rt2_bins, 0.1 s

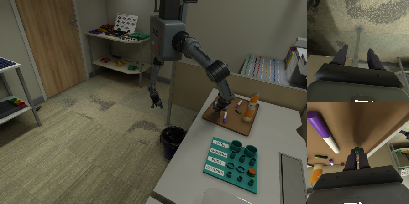R 321 -360 770, 30 55 -78, -88 47 -1, 13. L 68 226 441, 42 28 -87, -56 83 0, 60. Base. Camera -517 -1295 1581, 27 79 -56, 96 -29 4

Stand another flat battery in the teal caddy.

0 124 118 142 116 132 130 233 128 128 128 128 128 128 92 128 128 128
